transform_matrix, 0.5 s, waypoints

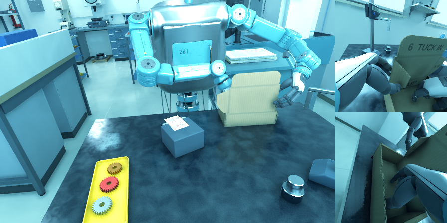R 409 133 17, -1 0 -100, 69 73 0, 37, tips 14 10 124, 15 81 125, 7 44 73. L 488 240 108, -11 -76 -64, -99 15 -1, 34, tips 15 -20 124, 21 -68 125, 4 -70 125. Base. Camera 1129 -250 477, -87 9 -48, 15 99 -8
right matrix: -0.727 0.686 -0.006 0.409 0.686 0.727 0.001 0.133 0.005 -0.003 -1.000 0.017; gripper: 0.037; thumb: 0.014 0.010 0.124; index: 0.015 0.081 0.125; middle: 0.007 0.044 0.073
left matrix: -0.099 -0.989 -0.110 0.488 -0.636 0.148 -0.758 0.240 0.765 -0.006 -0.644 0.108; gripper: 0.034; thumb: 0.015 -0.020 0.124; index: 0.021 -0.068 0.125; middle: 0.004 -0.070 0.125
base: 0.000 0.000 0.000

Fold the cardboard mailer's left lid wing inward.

right matrix: -0.725 0.689 -0.005 0.409 0.689 0.725 -0.004 0.130 0.001 -0.006 -1.000 0.005; gripper: 0.036; thumb: 0.015 0.011 0.125; index: 0.015 0.082 0.125; middle: 0.007 0.044 0.074
left matrix: -0.098 -0.989 -0.109 0.492 -0.635 0.147 -0.758 0.221 0.766 -0.005 -0.643 0.107; gripper: 0.016; thumb: 0.016 -0.033 0.123; index: 0.021 -0.059 0.123; middle: 0.004 -0.062 0.124
